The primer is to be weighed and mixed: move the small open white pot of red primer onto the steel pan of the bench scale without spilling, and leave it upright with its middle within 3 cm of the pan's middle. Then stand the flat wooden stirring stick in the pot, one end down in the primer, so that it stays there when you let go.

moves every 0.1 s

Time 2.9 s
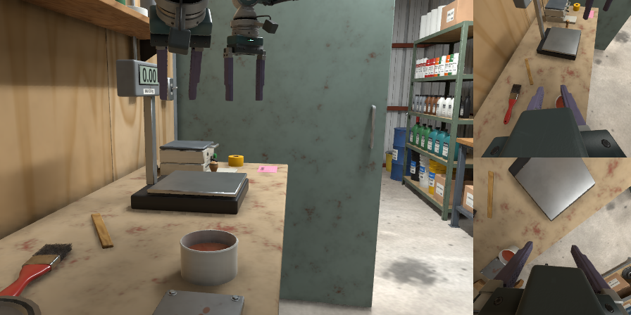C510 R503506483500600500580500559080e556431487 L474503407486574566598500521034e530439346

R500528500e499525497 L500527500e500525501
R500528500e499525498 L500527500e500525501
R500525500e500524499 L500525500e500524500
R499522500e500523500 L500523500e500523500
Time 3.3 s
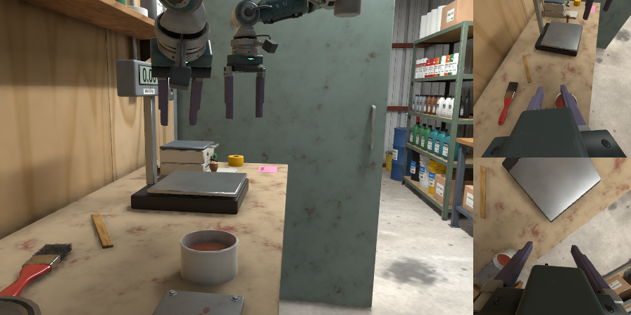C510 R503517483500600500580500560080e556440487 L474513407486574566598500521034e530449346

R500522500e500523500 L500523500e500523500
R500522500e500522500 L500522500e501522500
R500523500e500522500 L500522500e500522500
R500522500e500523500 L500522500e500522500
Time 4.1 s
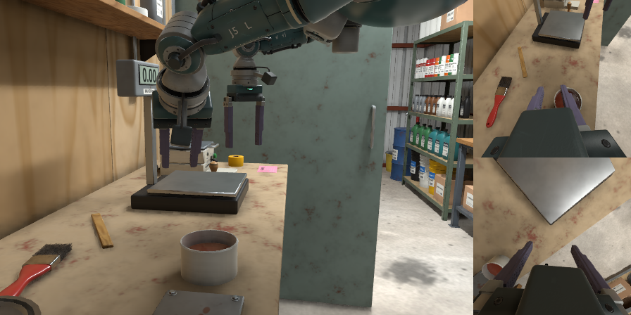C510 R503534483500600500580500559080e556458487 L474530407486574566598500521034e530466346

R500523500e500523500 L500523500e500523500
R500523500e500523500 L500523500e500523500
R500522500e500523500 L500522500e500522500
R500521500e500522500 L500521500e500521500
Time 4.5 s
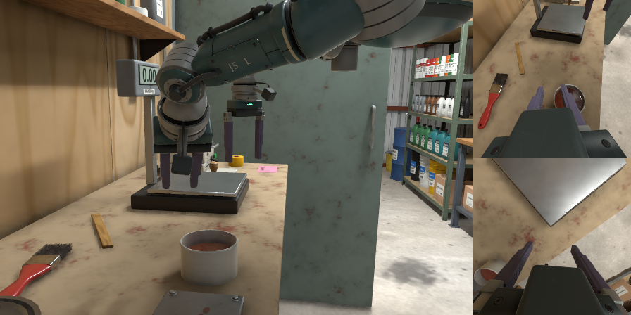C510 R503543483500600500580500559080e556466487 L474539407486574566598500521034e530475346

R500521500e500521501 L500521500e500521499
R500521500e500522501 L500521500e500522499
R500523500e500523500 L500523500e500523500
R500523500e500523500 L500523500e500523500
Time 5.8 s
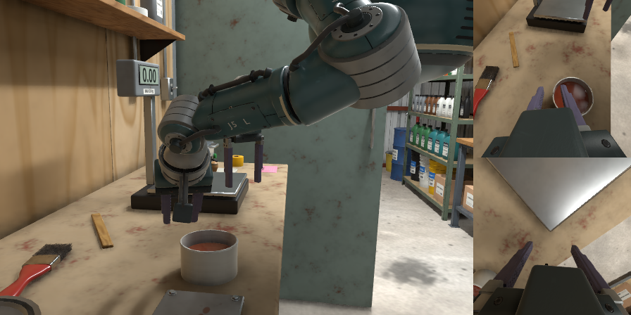C510 R503557483500600500580500559080e556482487 L474554407486574566598500521034e530490346

L500515500e505516511
L500523500e506521516
L500526500e505522517
L500525500e502517514
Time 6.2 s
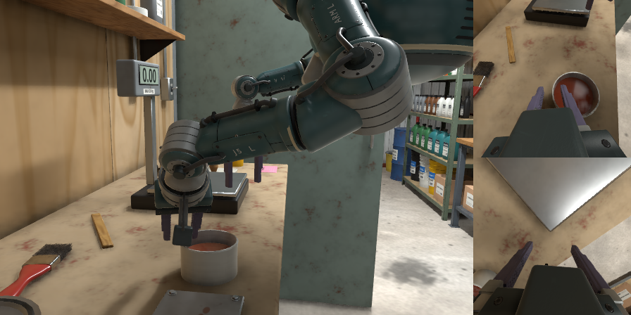C510 R503557483500600500580500559080e556482487 L474561407486573566598500521034e532498351

L500520500e500511509
L500511500
L500505500
hold
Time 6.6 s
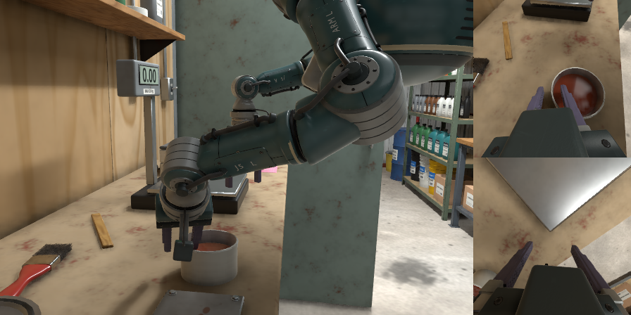C510 R503557483500600500580500559080e556482488 L474566407486574566598500521034e531501353

L500500499499500500466
hold
L500500500
hold
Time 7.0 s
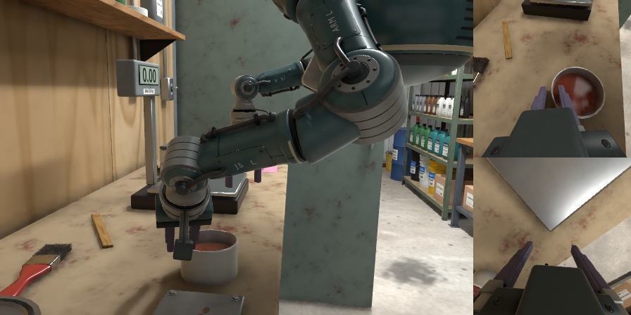C510 R503557483500600500580500559080e556482488 L474566407486574566598500521020e531500353

hold
hold
hold
hold
hold
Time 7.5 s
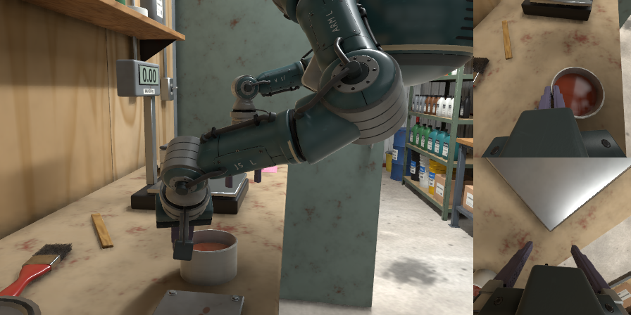C510 R503557483500600500580500559080e556482488 L474566407486574566598500521005e531500353

hold
L500495500
L500489500
L499477501
L498467503e504493495
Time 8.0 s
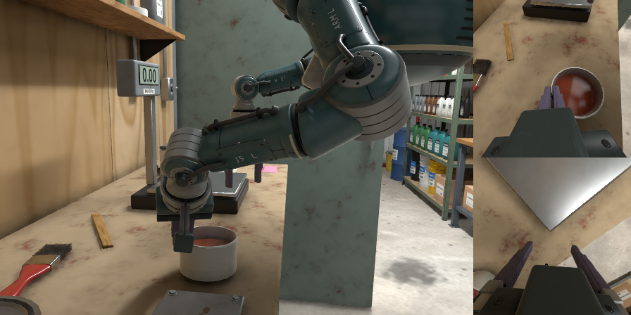C510 R503557483500600500580500559080e556482488 L474563407485574565598501521005e532499352

L496459509e502497498
L493459517
L487468529501499500500
L483479539
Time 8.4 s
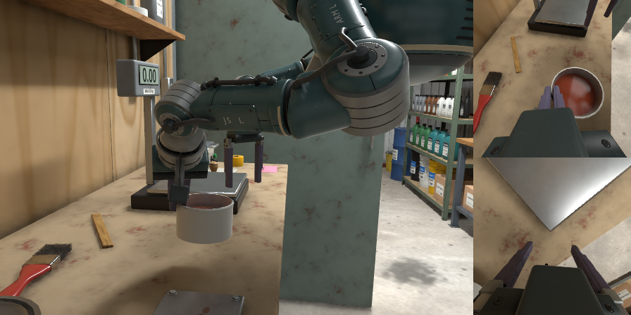C510 R503557483500600500580500559080e556482488 L471548413485575565598501521005e530498351

L480489547
L479494550
L478498550
L479499550501499499500
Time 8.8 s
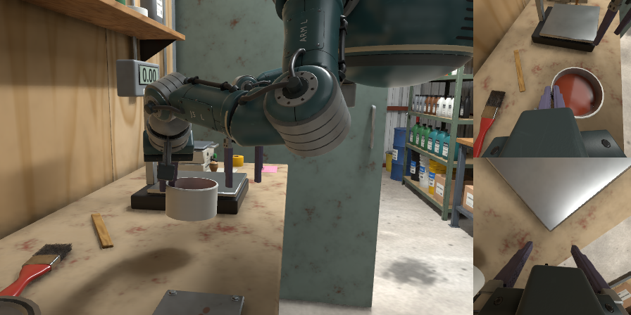C510 R503557483500600500580500559080e556482488 L463546432485574565598501521005e515505358

L481499550
L483498552
L486498553
L489498552
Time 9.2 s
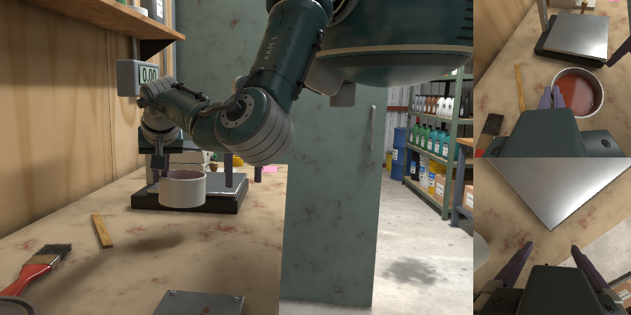C510 R503557483500600500580500559080e556482488 L456546452484574565597501523005e502511372

L492499553
L495498554501500499500
L498498554
L501498554
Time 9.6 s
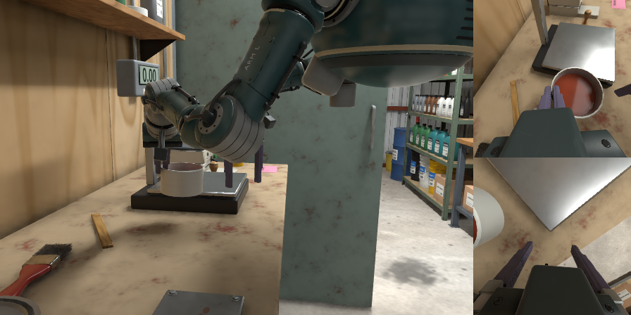C510 R503557483500600500580500559080e556482488 L454546470484574565597501523005e495513389

L504499555501500499500
L507499555
L509498555501500499500
L510498555
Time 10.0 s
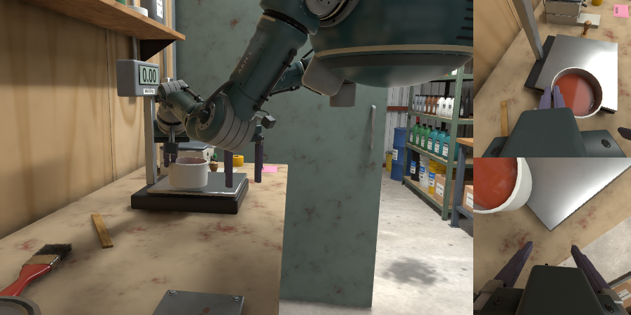C510 R503557483500600500580500559080e556482488 L456546493483574565597501524005e493512407

L510498555501500499500
L510499554
L510501549
L509504541500500499500
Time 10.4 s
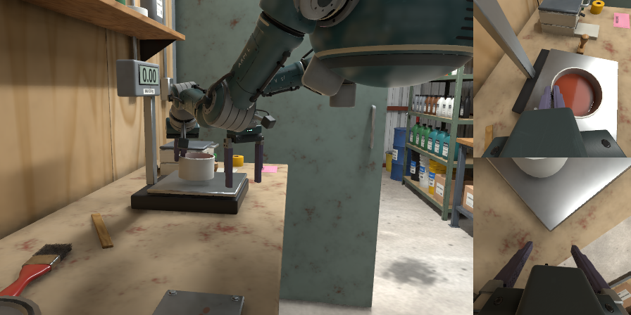C510 R503557483500600500580500559080e556482488 L459547514483574565597501524005e495505426

L507510526
L504514512
L502513502
L501508501
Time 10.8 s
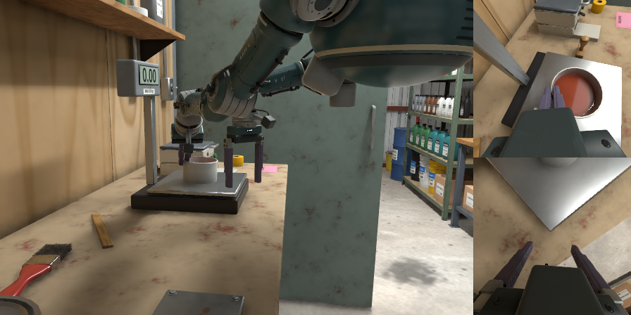C510 R503557483500600500580500559080e556482488 L460551520483574565597501525005e496500432

hold
hold
hold
L501502500501500500523
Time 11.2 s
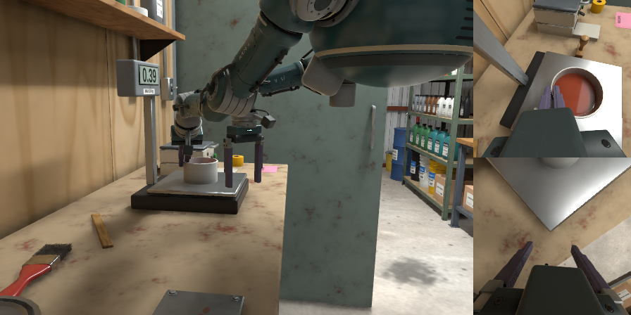C510 R503557483500600500580500559080e556482488 L460552520484574565597500524005e496500433

hold
hold
hold
hold
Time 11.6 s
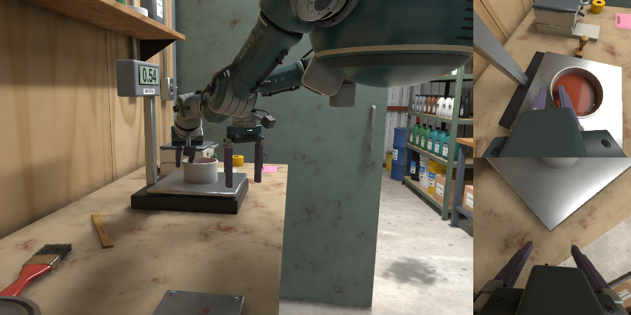C510 R503557483500600500580500559080e556482488 L460552521484574565597500524028e496500433

L500500500
L500499500
L500491500
L499482498
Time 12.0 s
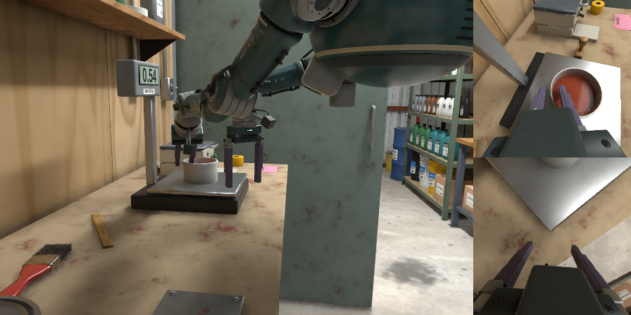C510 R503557483500600500580500559080e556482488 L460550521484574566597500524028e496500432

L496471490498499500503
L492467479497498500505
L486475463496497499500
L481490450494496498509e491513471
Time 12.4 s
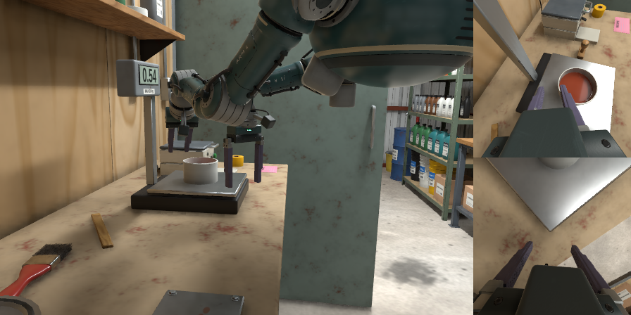C510 R503557483500600500580500559080e556482488 L457540510482576562596500527036e493503426

L478501442493496497500e491512467
L477504442493496497503
L476508442493496497500
L476513444493495497503
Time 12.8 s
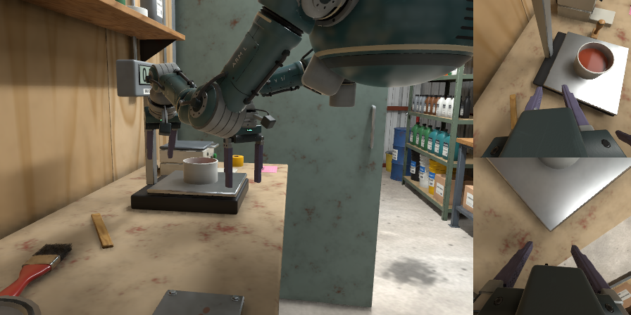C510 R503557483500600500580500559080e556482488 L448542488482582554594499533043e490507413

L475518445494495498500
L474522447494496498500
L472526449494496498500
L472529451494496498505
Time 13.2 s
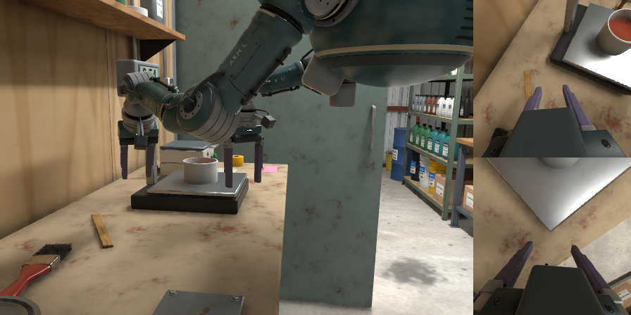C510 R503557483500600500580500559080e556482488 L438551468482587546592499538047e487508402

L473531453494496498500
L474532454494496498500
L477534459494496498500
L480536466495497499500
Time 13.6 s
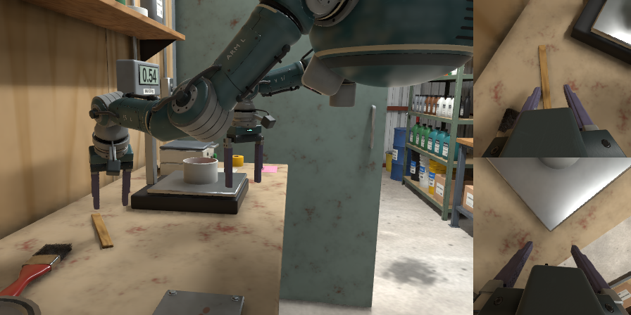C510 R503557483500600500580500559080e556482488 L428564451482590539590499543048e484506396

L488532479497498499500
L494525490498499500500
L499514498
L500506500
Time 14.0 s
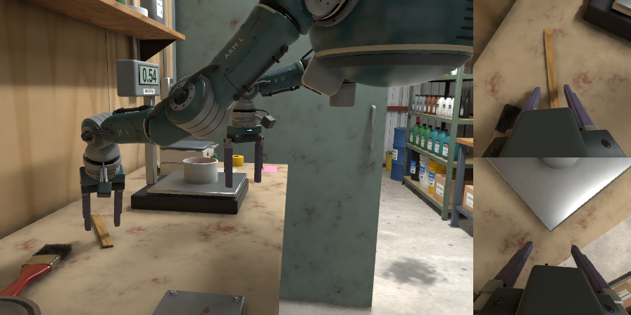C510 R503557483500600500580500559080e556482487 L426572447482591537590500544048e483505397

hold
hold
hold
L500502500
L500504500
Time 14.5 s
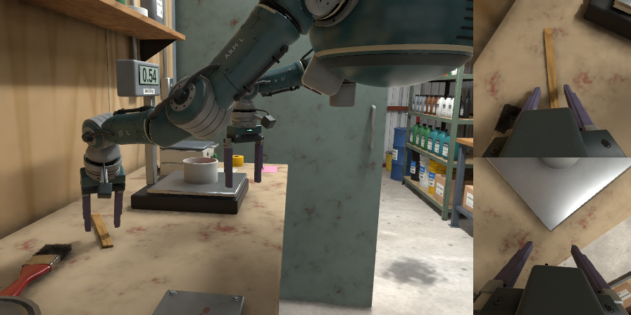C510 R503557483500600500580500559080e556482487 L426572447482591537590500544048e483506397

L500505501500499500495
L500506501
L500506500
L499506500
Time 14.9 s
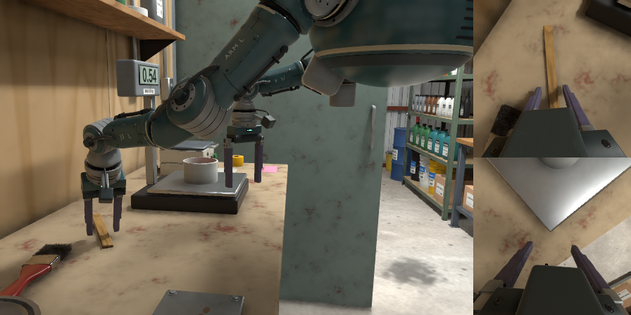C510 R503557483500600500580500559080e556482487 L426575447482591536590500544043e483506399

L499506500500500500497
L499506500
L500506500
L500505500
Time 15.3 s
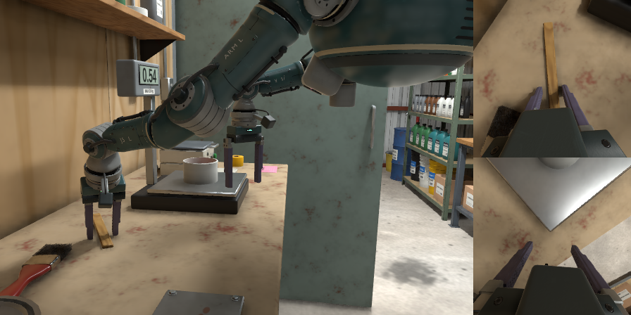C510 R503557483500600500580500559080e556482487 L426577447482591536590500544040e483505400

L500505501
L500500500
hold
hold
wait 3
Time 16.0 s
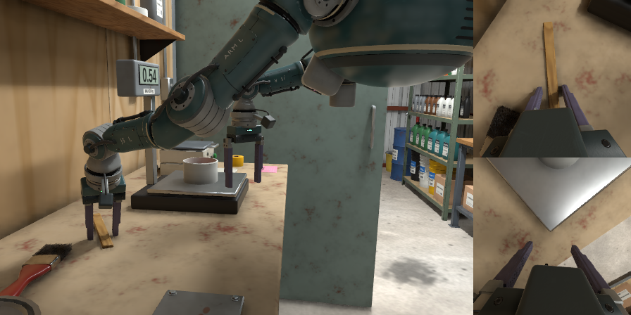C510 R503557483500600500580500559080e556482487 L426577447482591536590500544040e483505400

L500500500500500500460
hold
hold
hold
hold
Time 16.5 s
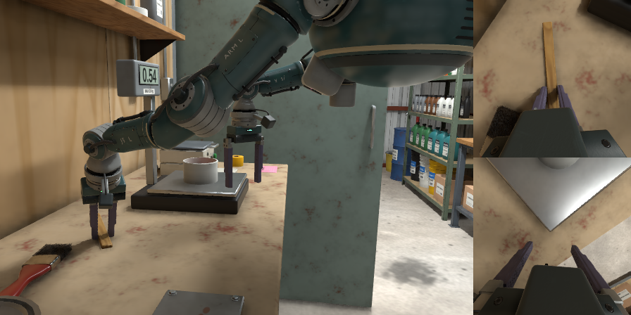C510 R503557483500600500580500559080e556482487 L426577447482591536590500544021e483505400

hold
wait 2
L501492501500499499500
L504482503500497496500
L511468507501493493500
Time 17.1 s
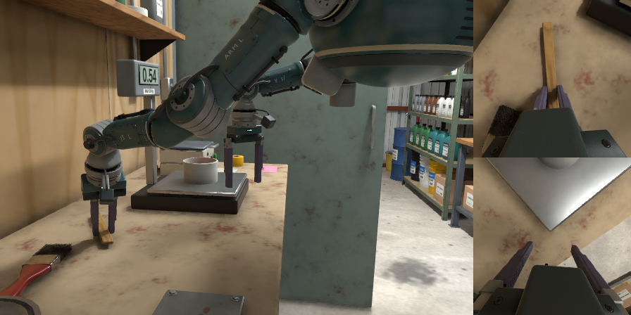C510 R503557483500600500580500559080e556482487 L426576447482591536589499545021e483505399

L518461512502490489500
L527462517502488486500
L532468522502487484500
L536472527502486484500
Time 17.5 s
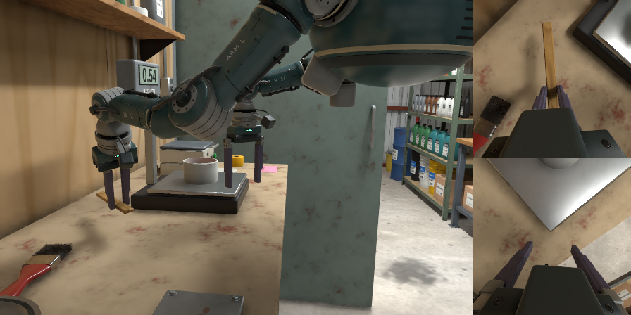C510 R503557483500600500580500559080e556482487 L435560454492593536579484559021e484506398

L536473528502486484500
L535473529502486483500
L534472529502486483500
L532472530502486483500
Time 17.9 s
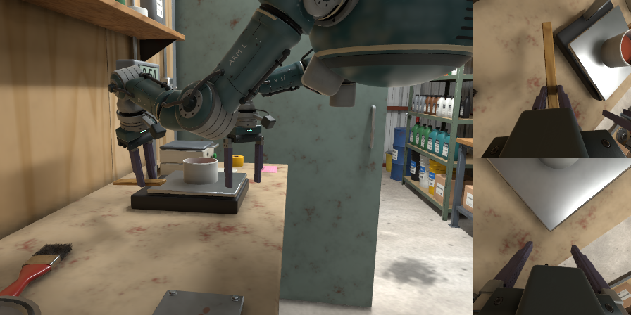C510 R503557483500600500580500559080e556482487 L449550464505592538561467572021e486507405

L530472529502486484500
L528472529502486484500
L527473528502486484500
L525473528502486484500
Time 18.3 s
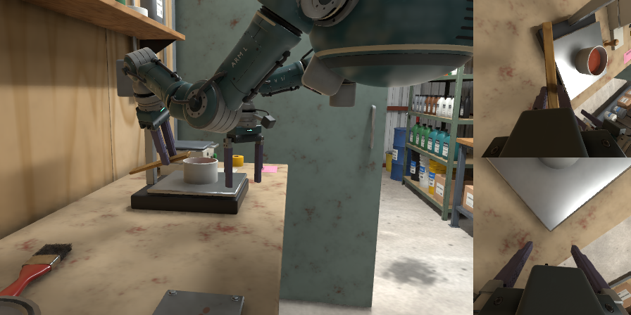C510 R503557483500600500580500559080e556482487 L460539475516589542538455581021e488506415

L522473527502485484500e501492519
L520474527502485484500e497491513
L518475525502486484500e494491509
L516476524502486484500e494491507
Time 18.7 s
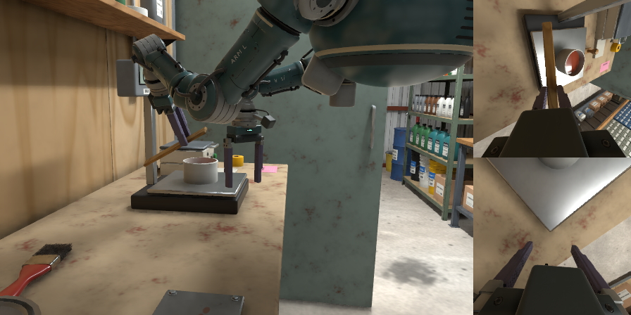C510 R503557483500600500580500559080e556482487 L468529486525584548511448585021e487502421

L514477523502486484500e494492505
L512478522502485484500e494492503
L509480520502485485500e497494504
L507481519502486485500
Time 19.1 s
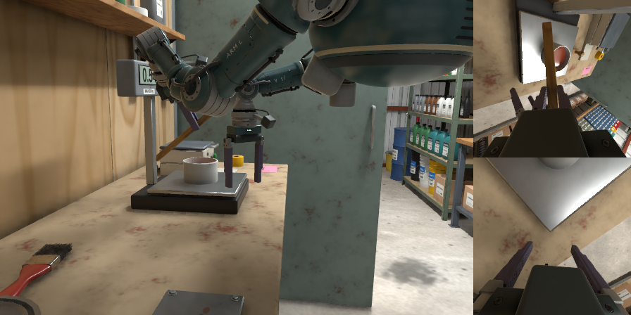C510 R503557483500600500580500559080e556482487 L473520494532577556483447583021e485499423

L506482519503486484500
L505483518503485484500
L503485517502485485500
L502485516502486485500
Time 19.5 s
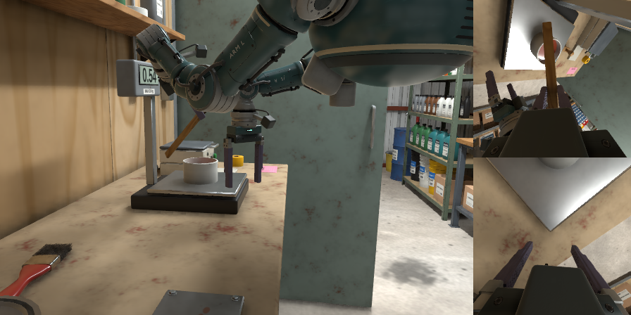C510 R503557483500600500580500559080e556482487 L475514501536568564457450576021e487498427

L501486515502486485500
L500488514502485484500
L499489514502485484500
L498491513502486485500
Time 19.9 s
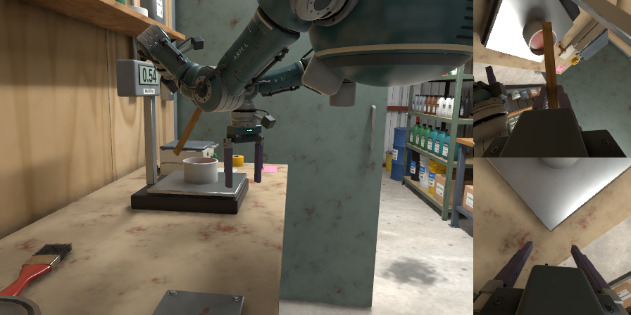C510 R503557483500600500580500559080e556482487 L475509507536558573434461564021e490498429

L497492512502486485500
L496493511501485485500
L496493510502485485500
L495494509502486485500
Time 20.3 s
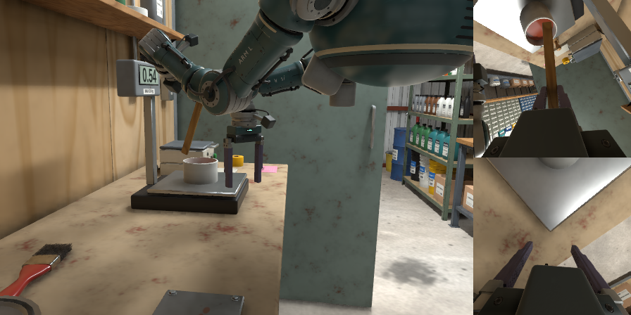C510 R503557483500600500580500559080e556482487 L473506511532550581416475548021e493500431

L495496508502486485500
L494498507502486485500
L495499505502486485500
L496499504501489488500
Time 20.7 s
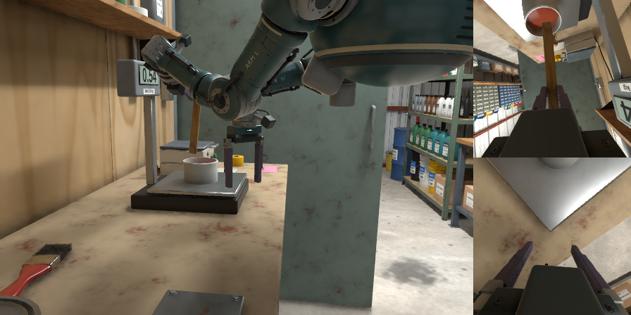C510 R503557483500600500580500559080e556482487 L471505514525541587405492531021e498502432

L497500502501492492500
L498500501500496496500
hold
hold
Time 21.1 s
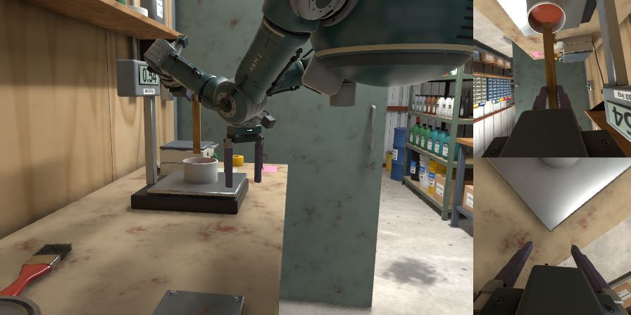C510 R503557483500600500580500559080e556482487 L470505515522539589403500524021e499503432

hold
L500506499
L500512498
L500522497
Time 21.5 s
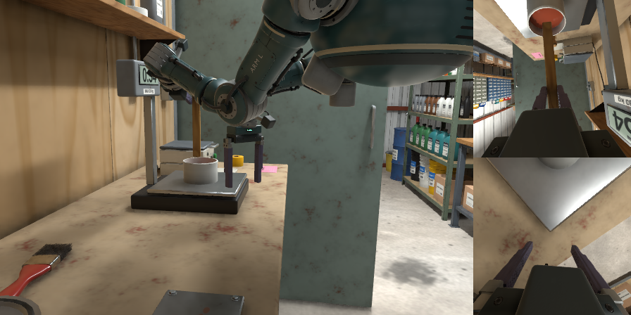C510 R503557483500600500580500559080e556482487 L470508514522539589403500524021e500503431

L499528496
L499533495
L499532494
L499527495
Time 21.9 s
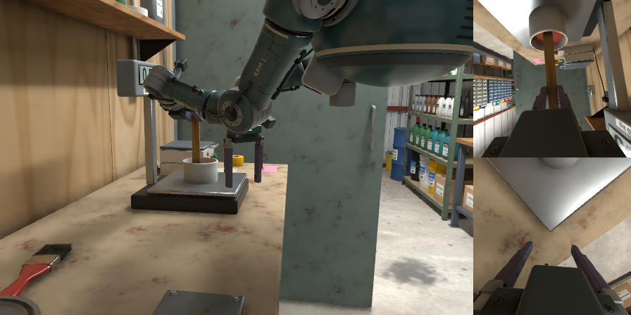C510 R503557483500600500580500559080e556482487 L470520512522539589403500524021e502507428

L499519497
L500510499
hold
hold
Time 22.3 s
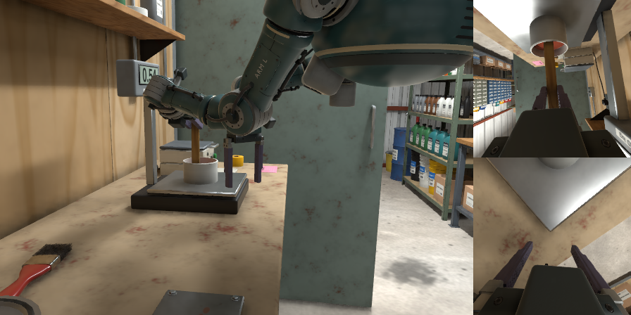C510 R503557483500600500580500559080e556482487 L470523512522539589403500524021e502508427

hold
L500500499
L500502498
L499504497
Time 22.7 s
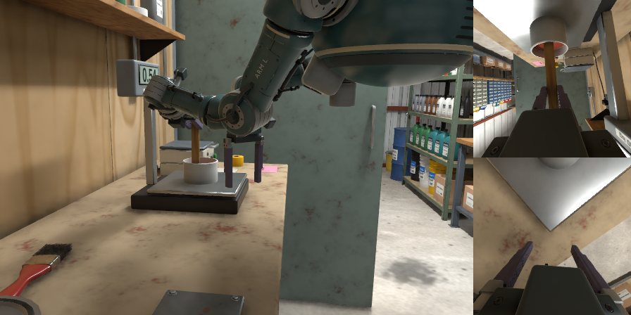C510 R503557483500600500580500559080e556482487 L470524511522539589403500524021e502508427

L499505498
L499506499
L500506500
L500500500
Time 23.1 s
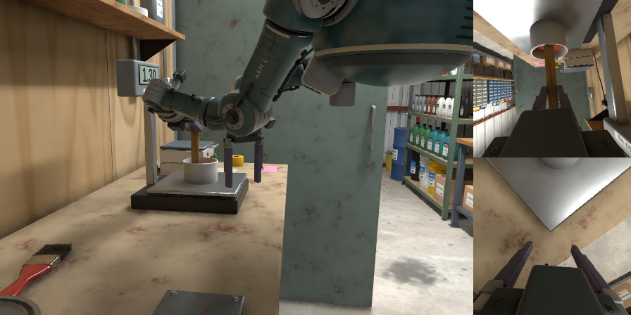C510 R503557483500600500580500559080e556482487 L469525511522539590403500524021e502508426

hold
hold
hold
hold
